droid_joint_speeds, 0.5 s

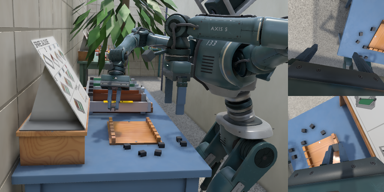R joints 101 23 -109 94 -74 46 -14, 483 34 128, 9 49 -87, 98 -19 0, 18. L joints -13 105 25 122 108 -92 37, 338 362 224, 0 1 -100, 0 -100 -1, 110. Torso joints 361. Base. Camera 550 1095 417, -17 -96 -22, -99 16 5

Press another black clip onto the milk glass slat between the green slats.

[0.24, 0.77, -0.23, 0.34, -0.11, -0.02, 0.20, 1.00, 0.00, 0.00, 0.00, 0.00, 0.00, 0.00, 0.00, 0.00, 0.001, 0.000, 0.000, 0.000]
